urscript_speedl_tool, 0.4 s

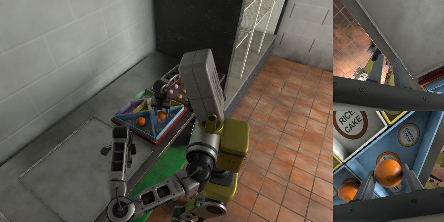R -44 966 948, 0 100 0, 98 0 -20, 53. L -188 899 573, 0 100 0, -14 0 99, 22. Base. Camera 1031, -1 70 71, 100 1 0

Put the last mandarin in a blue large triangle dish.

speedl(in_tool([-0.001, 0.001, 0.055, 0.00, 0.00, 0.00]), a=5) # right
rq_move(135) # right
speedl(in_tool([0.000, 0.000, 0.000, 0.00, 0.00, 0.00]), a=5) # left
rq_move(205) # left
set_base([0.000, 0.000, 0.000])
